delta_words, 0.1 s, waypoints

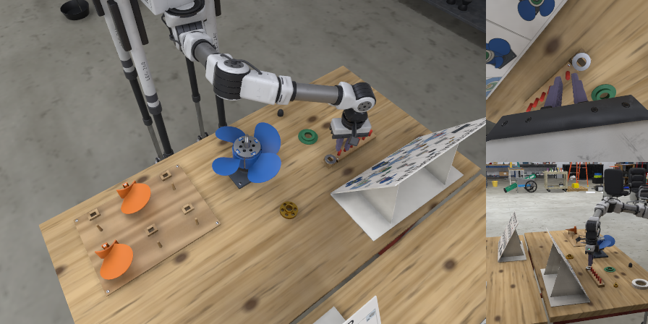R 321 883 675, 0 100 0, -100 0 -7, 19. Base. Camera 952, -1 82 57, 100 1 0

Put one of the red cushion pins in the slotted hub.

R left 1 down 16 ccw 1 B500500500
